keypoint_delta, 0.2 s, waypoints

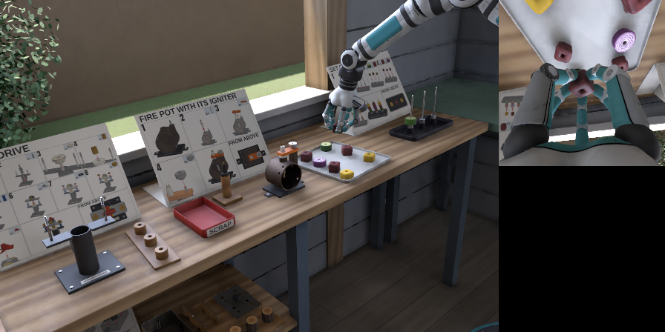R 279 545 1566, -17 97 17, -88 -23 41, 32, tips 0 -24 146, 23 -8 147, 14 20 146, -13 19 146, -22 -7 147. Base. Camera 665, -3 40 92, 100 7 0

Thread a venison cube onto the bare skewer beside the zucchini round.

R536472523488497505515504495t500510495i484505492m493488494r509487493l514505492 B500500500
